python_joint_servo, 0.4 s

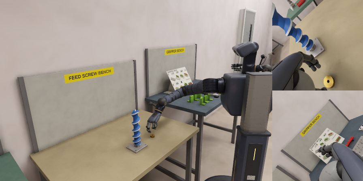R joints 39 25 -3 136 -114 70 -88, 438 -66 474, -1 100 -6, 100 1 5, 96, tips 15 -12 123, 21 106 124, 4 106 125, -13 107 122, -28 104 102. L joints 69 22 112 117 -65 -50 -2, 32 639 66, 0 0 -100, 79 -61 0, 50, tips 15 -14 124, 24 -79 125, 6 -80 125, -10 -40 66, -21 -39 60. Torso joints 657. Camera -1236 564 731, 95 14 -27, 13 -99 -4
right.servo_j([0.684, 0.432, -0.058, 2.378, -1.981, 1.227, -1.541])
right.gripper.move(0.096)
right.move_thumb(0.015, -0.012, 0.123)
right.move_index(0.021, 0.106, 0.124)
right.move_middle(0.004, 0.106, 0.125)
right.move_ring(-0.013, 0.107, 0.122)
right.move_little(-0.028, 0.104, 0.102)
left.servo_j([1.203, 0.389, 1.955, 2.051, -1.138, -0.880, -0.037])
left.gripper.move(0.050)
left.move_thumb(0.015, -0.014, 0.124)
left.move_index(0.024, -0.079, 0.125)
left.move_middle(0.006, -0.080, 0.125)
left.move_ring(-0.010, -0.040, 0.066)
left.move_little(-0.021, -0.039, 0.060)
torso.move(0.657)

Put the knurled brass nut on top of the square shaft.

left.servo_j([1.149, 0.375, 2.049, 1.987, -1.086, -0.815, 0.003])
left.move_index(0.024, -0.080, 0.125)
left.move_middle(0.006, -0.079, 0.125)
left.move_little(-0.021, -0.039, 0.059)
